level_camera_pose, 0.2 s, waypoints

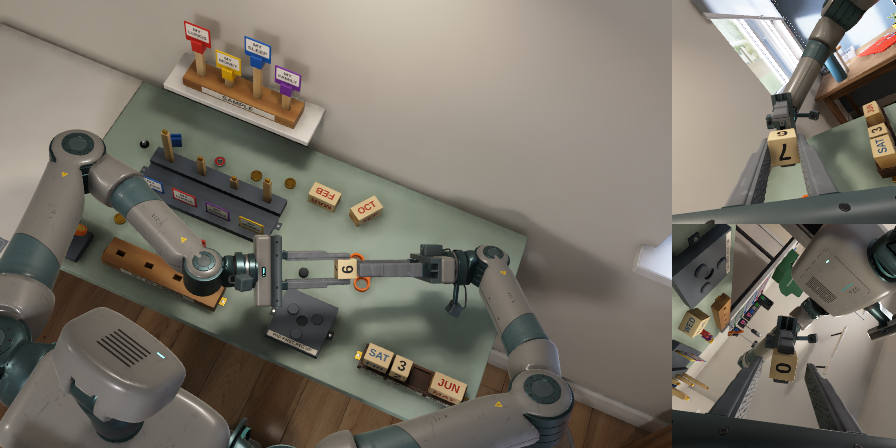R 164 1293 586, -99 -10 -9, 13 -87 -48, 60. L 131 1290 583, 99 9 11, 5 50 -87, 35. Base. Camera 2269, 8 88 46, 100 -9 0
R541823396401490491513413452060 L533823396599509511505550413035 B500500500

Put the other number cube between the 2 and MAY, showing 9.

R536823396401491490513414451060 L533822396599509511505550413025
